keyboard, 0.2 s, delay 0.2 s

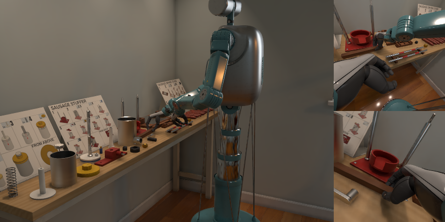R -101 549 2106, -27 93 -25, -88 -14 46, 17, tips 15 33 123, 21 64 125, 4 65 125. L 104 475 1974, 55 70 45, 78 -26 -57, 20, tips 16 -32 123, 21 -65 124, 4 -68 124. Base. Camera 1376, 0 20 98, 100 0 0

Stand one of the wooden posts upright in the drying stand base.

R> d3 r28 i3 q4 j3 x15 L> r1 w1 e2 z11
